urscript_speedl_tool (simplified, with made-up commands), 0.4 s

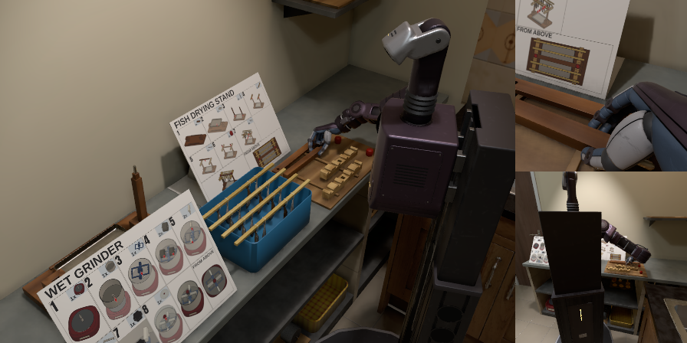R 208 1044 1520, -35 82 -45, -79 0 61, 19, tips 13 21 104, 20 51 106, 5 54 105, -8 34 55, -18 33 50. Base. Camera 1079, 0 60 80, 100 -1 0

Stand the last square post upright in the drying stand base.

speedl(in_tool([0.008, -0.002, -0.013, 0.00, 0.00, 0.00]), a=5)
rq_move(255)
set_thumb([0.005, 0.042, -0.014])
set_index([-0.004, -0.013, -0.008])
set_middle([-0.003, -0.020, -0.010])
set_ring([0.000, 0.000, -0.006])
set_little([0.002, 0.003, -0.005])
set_base([0.000, 0.000, 0.000])
